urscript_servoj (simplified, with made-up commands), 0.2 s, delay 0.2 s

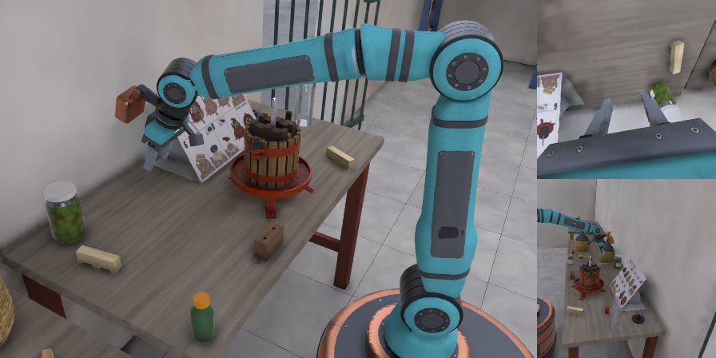R joints -37 2 104 -6 53 15, 622 392 212, 34 15 -93, -41 91 -1, 50. Camera -298 899 837, 61 -58 -55, -67 -74 4
servoj([-0.6377, 0.0274, 1.8222, -0.1087, 0.9222, 0.2645])
rq_move(138)

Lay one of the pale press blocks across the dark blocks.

servoj([-0.7765, 0.1410, 1.8037, -0.2217, 0.7351, 0.4426])
